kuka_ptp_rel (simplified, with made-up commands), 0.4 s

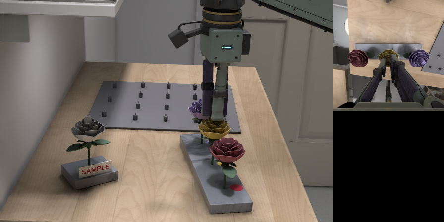R joints -85 108 70 100 68 105 -31, 620 240 977, 0 0 -100, 17 -99 0, 11. Torso joints 573. Base. Camera 702 1134 1327, 0 -93 -37, -100 -1 3

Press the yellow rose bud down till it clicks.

PTP_REL {A1 -0.11, A2 -0.58, A3 0.60, A4 0.66, A5 0.55, A6 -0.59, A7 -0.19}
GRIP(7.8)
